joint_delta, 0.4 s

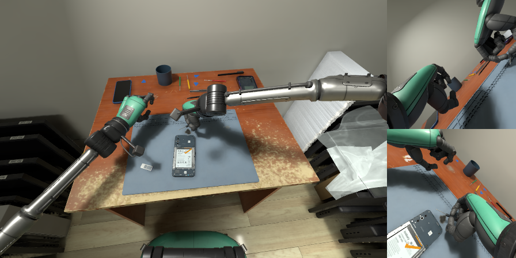R joints 97 28 -113 100 51 -44 67, 518 14 787, -6 5 -100, 89 45 -3, 0, tips 18 36 106, 19 54 108, 7 44 68, -10 42 60, -21 40 54. L joints 10 39 -23 106 -14 -4 41, 578 161 825, 73 -24 -63, -54 37 -76, 10, tips 17 -29 107, 18 -65 108, 7 -44 74, -10 -41 65, -21 -40 59. Torso joints 216. Base. Head 0 44. Camera 148 0 1257, 60 0 -80, 0 -100 0

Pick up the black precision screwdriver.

R478475519511422351707500t500502500i500498499m500501499r500500499l500501499 L500498500497499502499499i500500500m500500500r500500500l500500500 T501 B500500500 E500500
